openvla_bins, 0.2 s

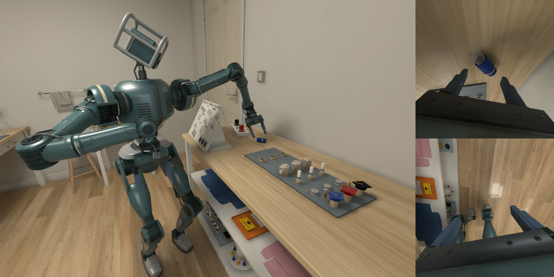R -191 157 687, 5 94 34, -73 27 -63, 110. L 350 -29 1263, 34 94 -8, 94 -34 7, 73. Base. Camera 484, -5 -94 -34

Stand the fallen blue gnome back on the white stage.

128 128 128 128 128 128 255 127 128 129 92 99 112 156 128 128 128
